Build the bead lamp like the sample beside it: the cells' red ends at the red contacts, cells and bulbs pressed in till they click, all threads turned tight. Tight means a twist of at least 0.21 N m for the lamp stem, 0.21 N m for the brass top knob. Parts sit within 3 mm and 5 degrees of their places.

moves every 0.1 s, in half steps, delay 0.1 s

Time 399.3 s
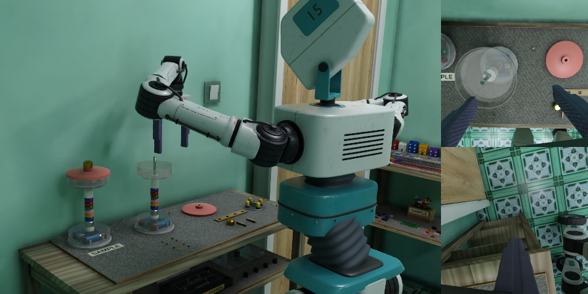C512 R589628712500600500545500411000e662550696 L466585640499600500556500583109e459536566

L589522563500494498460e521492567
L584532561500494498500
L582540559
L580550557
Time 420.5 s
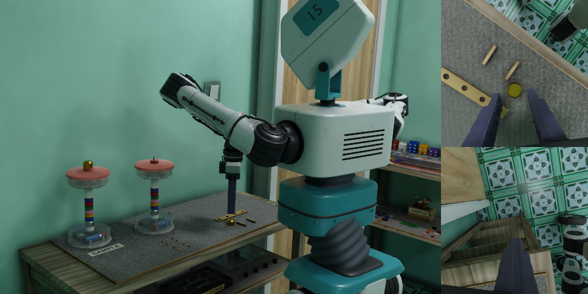C512 R589628712500600500545500411000e662550696 L514637645500600500499500400042e472532595

hold
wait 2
L500510500500502500500
L500520498500504500500
L500534498500504500500
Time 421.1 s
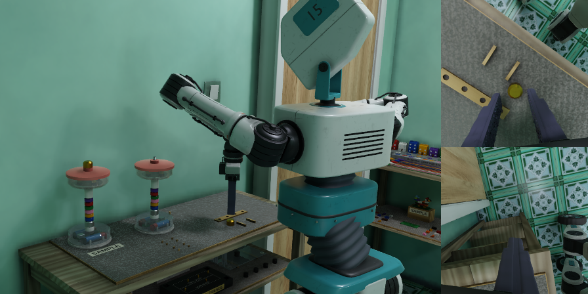C512 R589628712500600500545500411000e662550696 L514639645500600500498500400042e472533595

L500544500
L498540500
L500530500
L500516500
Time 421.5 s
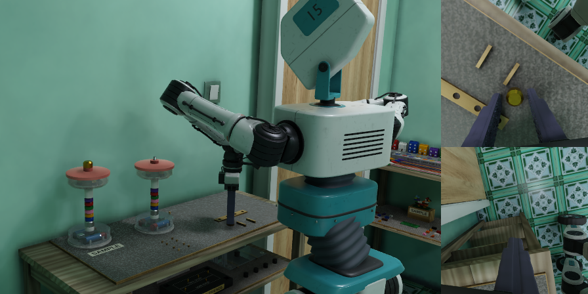C512 R589628712500600500545500411000e662550696 L514647645500600500496500400042e472537598

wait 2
L500498500500500500460
L500500500500500500460
L500500500500500500460
L500500500500500500468
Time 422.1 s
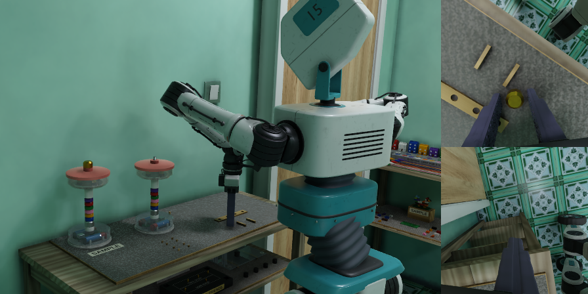C512 R589628712500600500545500411000e662550696 L514648645500600500496500400032e472538599

hold
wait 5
L498488500
L494474498500496500500
L482448497500486500500
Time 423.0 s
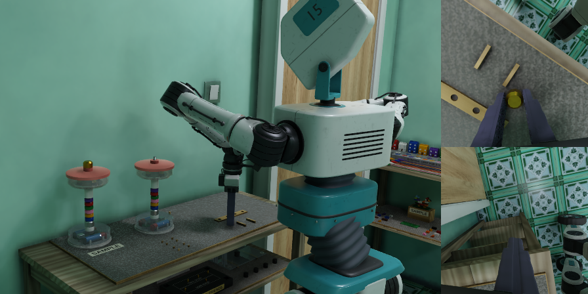C512 R589628712500600500545500411000e662550696 L514648645500600500496500400027e472538598

L468426493500476500500
L452410492500466500500
L439404488498456500500
L435402489498452500500e491454432
